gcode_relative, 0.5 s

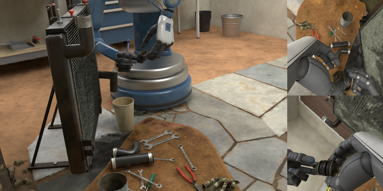R 609 88 485, 48 87 8, 84 -49 24, 43, tips 21 34 177, 33 99 177, 8 98 178, -14 61 79, -31 59 72. L 631 139 539, -17 -68 -71, -71 -42 57, 51, tips 22 -30 177, 34 -102 178, 9 -102 178, -14 -57 94, -30 -56 84. Camera 2071 504 942, -88 -24 -40, -24 97 -6

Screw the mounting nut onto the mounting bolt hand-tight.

T1 G91 G1 X0.2 Y0.3 Z-0.2 A0.0 B0.0 C0.0 S28.0
T2 G91 G1 X-3.0 Y1.3 Z0.1 A24.6 B30.7 C49.2 S50.9
